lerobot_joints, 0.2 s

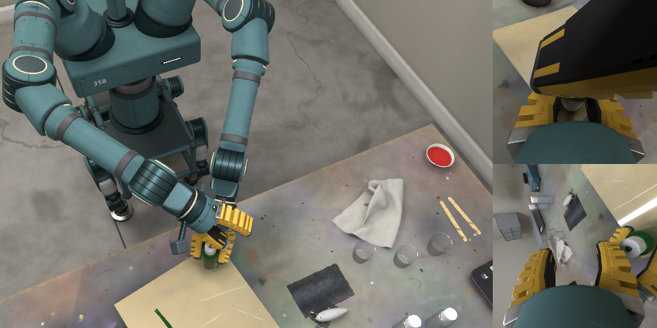R joints 16 69 56 56 -47 36 -130, 814 -24 147, 54 59 -60, -25 -56 -79, 55. L joints -1 68 21 66 -43 4 -3, 799 -65 46, 66 -51 -55, -61 -79 0, 31. Torso joints 95. Camera 1162 -246 1061, -45 29 -84, 45 89 8
{"right_j1.pos": 16.4, "right_j2.pos": 68.9, "right_j3.pos": 55.5, "right_j4.pos": 55.9, "right_j5.pos": -47.3, "right_j6.pos": 36.2, "right_j7.pos": -129.8, "right_grip.pos": 63, "left_j1.pos": -0.6, "left_j2.pos": 68.0, "left_j3.pos": 20.9, "left_j4.pos": 66.1, "left_j5.pos": -43.3, "left_j6.pos": 4.0, "left_j7.pos": -3.0, "left_grip.pos": 35, "t1.pos": 94.5}

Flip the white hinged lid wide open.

{"right_j1.pos": 16.5, "right_j2.pos": 68.3, "right_j3.pos": 56.1, "right_j4.pos": 56.0, "right_j5.pos": -47.6, "right_j6.pos": 36.9, "right_j7.pos": -129.4, "right_grip.pos": 62, "left_j1.pos": -0.5, "left_j2.pos": 68.1, "left_j3.pos": 21.1, "left_j4.pos": 66.0, "left_j5.pos": -43.3, "left_j6.pos": 4.1, "left_j7.pos": -3.1, "left_grip.pos": 4, "t1.pos": 94.2}
